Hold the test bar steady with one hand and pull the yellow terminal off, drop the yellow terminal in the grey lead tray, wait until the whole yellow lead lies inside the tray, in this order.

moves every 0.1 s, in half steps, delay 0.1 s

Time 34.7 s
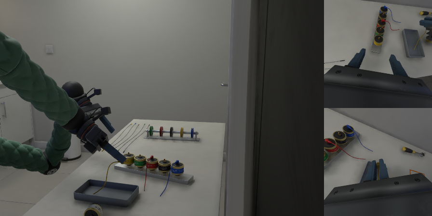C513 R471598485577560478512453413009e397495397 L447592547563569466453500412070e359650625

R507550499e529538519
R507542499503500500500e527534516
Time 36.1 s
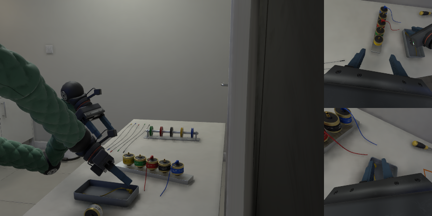C513 R475613485576561478512454412022e403502400 L447592547563569466453500412070e359650625

hold
hold
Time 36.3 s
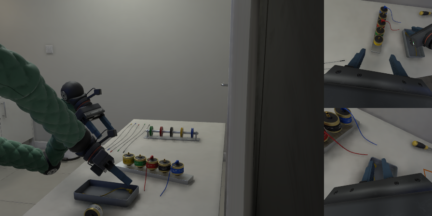C513 R474613485576561478512454412022e403502400 L447592547563569466453500412070e359650625

hold
hold
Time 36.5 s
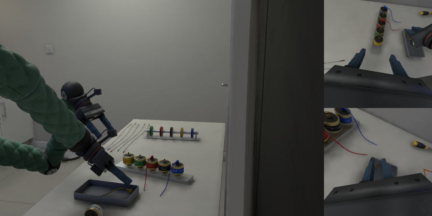C513 R474613485576561478512454412022e403502400 L447592547563569466453500412070e359650625

hold
hold
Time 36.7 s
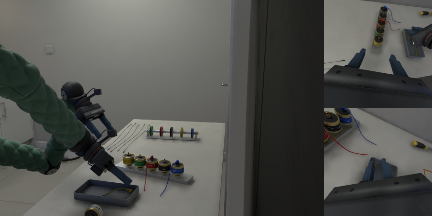C513 R475613485576561478512454412022e403502400 L447592547563569466453500412070e359650625

hold
hold
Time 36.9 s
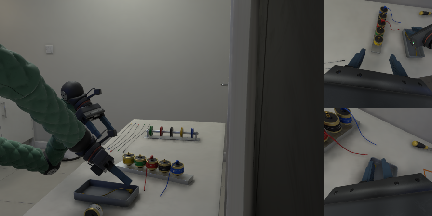C513 R475613485576561478512454412022e403502400 L447592547563569466453500412070e359650625

R494476500
R490454501
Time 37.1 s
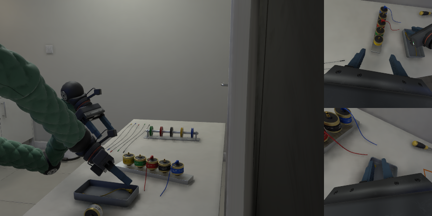C513 R474613485576561478512454412022e403502400 L447593547563569466453500412070e359650625

R484436501e480474497
R479424504e473466498
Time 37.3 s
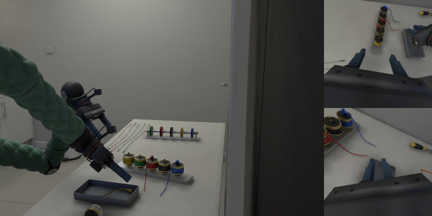C513 R473607485576561478512454412022e400498398 L447593547563569466453500412070e359650625

R477418505
R479426504
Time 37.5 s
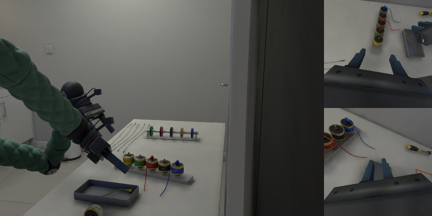C513 R471599486576561478512454412022e396493397 L447592547563569466453500412070e359650625

R482438501
R484452501
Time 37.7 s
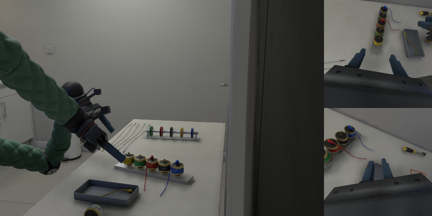C513 R469591487576561479512454412022e393490395 L447592547563569466453500412070e359650625

R492472500
hold
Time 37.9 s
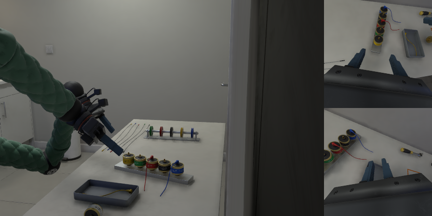C513 R468587487576561478512454412022e392489394 L447592547563569466453500412070e359650625

R497498500
hold
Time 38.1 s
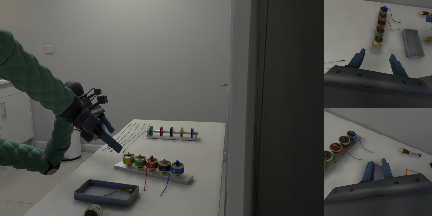C513 R468587487576561478512454412022e392489394 L447592547563569466453500412070e359650625

hold
hold
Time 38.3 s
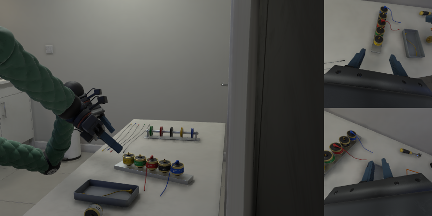C513 R468587487576561478512454412022e392489394 L447593547563569466453500412070e359650625

hold
hold
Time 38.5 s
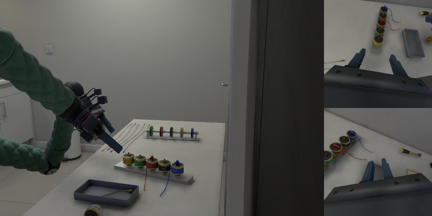C513 R468587487576561478512454412022e392489394 L447592547563569466453500412070e359650625

hold
hold
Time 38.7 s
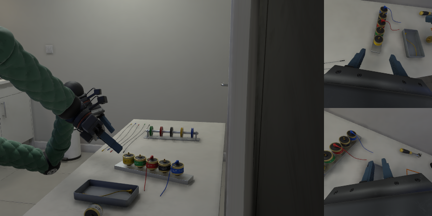C513 R468587487576561478512454412022e392489394 L447592547563569466453500412070e359650625

hold
hold
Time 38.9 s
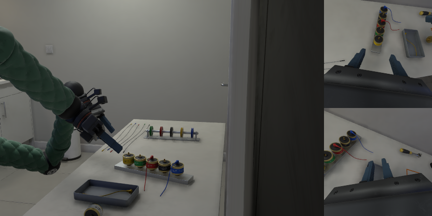C513 R468587487576561478512454412022e392489394 L447592547563569466453500412070e359650625

hold
hold
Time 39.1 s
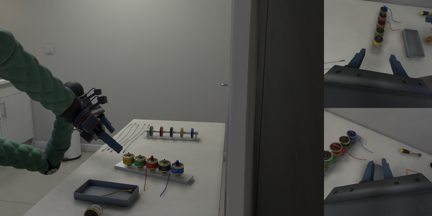C513 R468587487576561478512454412022e392489394 L447592547563569466453500412070e359650625

hold
hold
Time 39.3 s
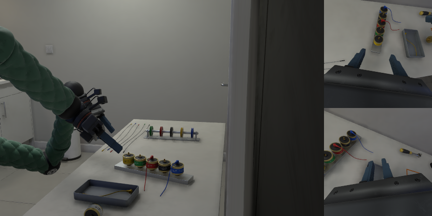C513 R468587487576561478512454412022e392489394 L447592547563569466453500412070e359650625

hold
hold
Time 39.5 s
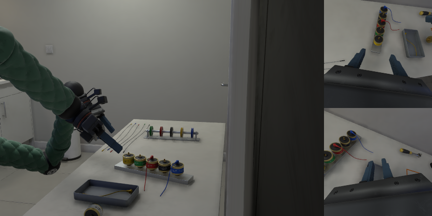C513 R468587487576561478512454412022e392489394 L447592547563569466453500412070e359650625

hold
hold
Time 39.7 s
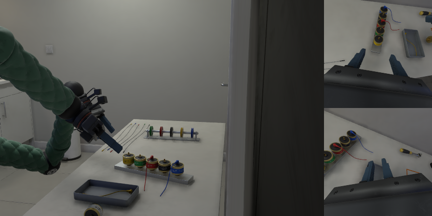C513 R468587487576561478512454412022e392489394 L447592547563569466453500412070e359650625

hold
hold
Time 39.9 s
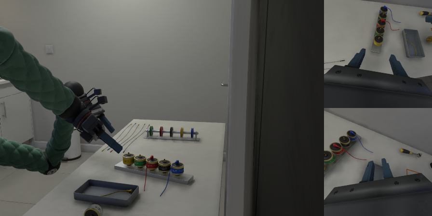C513 R468587487576561478512454412022e392489394 L447592547563569466453500412070e359650625

hold
hold
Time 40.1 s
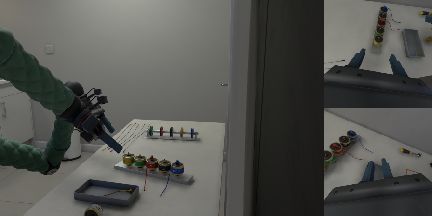C513 R468587487576561478512454412022e392489394 L447592547563569466453500412070e359650625

hold
hold
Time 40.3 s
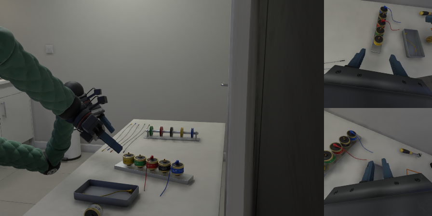C513 R468587487576561478512454412022e392489394 L447592547563569466453500412070e359650625

hold
hold
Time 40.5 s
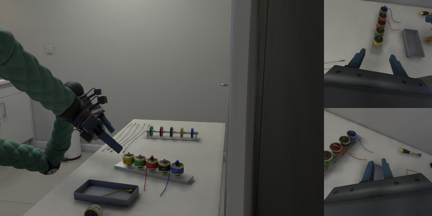C513 R468587487576561478512454412022e392489394 L447592547563569466453500412070e359650625

hold
hold
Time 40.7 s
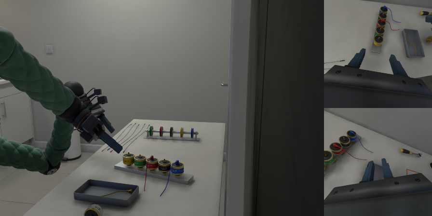C513 R468587487576561478512454412022e392489394 L447592547563569466453500412070e359650625

done
